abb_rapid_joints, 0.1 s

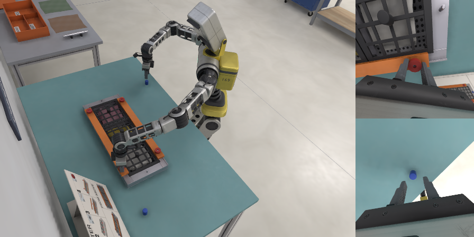R joints 83 34 -91 102 84 -86 68, 433 -116 78, 0 0 -100, -1 -100 0, 44. L joints 94 68 -114 45 -75 77 -9, 425 629 70, 0 0 -100, -27 96 0, 32. Torso joints 445. Base. Camera 178 1372 1267, 0 -69 -73, -99 -10 9
T_ROB_R: MoveAbsJ [83.4,34.4,-91.4,101.6,83.7,-86.2,68.1], vmax, fine, tool0;
T_ROB_R: g_MoveTo 43.7;
T_ROB_L: MoveAbsJ [93.9,68.3,-113.7,45.4,-74.5,76.7,-9.3], vmax, fine, tool0;
T_ROB_L: g_MoveTo 32.3;
Set_torso [445.1];
Set_base [0.0,0.0,0.0];

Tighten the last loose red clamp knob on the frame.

T_ROB_L: MoveAbsJ [93.6,68.0,-113.6,44.7,-74.2,77.2,-11.2], vmax, fine, tool0;
T_ROB_L: g_MoveTo 20.1;
